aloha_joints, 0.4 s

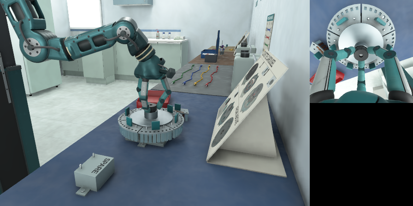R joints -22 11 96 11 -69 164, 471 176 105, -1 0 -100, -80 -61 0, 34, tips 0 -27 152, 22 13 153, -21 12 153. Torso joints 835. Camera 797 -429 350, -43 84 -33, 89 45 0
[-0.376, 0.195, 1.680, 0.192, -1.205, 2.861, 0.23, 0.000, -0.027, 0.152, 0.022, 0.013, 0.153, -0.021, 0.012, 0.153, 0.835]

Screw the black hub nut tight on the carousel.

[-0.307, 0.236, 1.623, 0.478, -1.351, 2.376, 0.30, 0.000, -0.034, 0.152, 0.029, 0.017, 0.153, -0.029, 0.016, 0.152, 0.835]
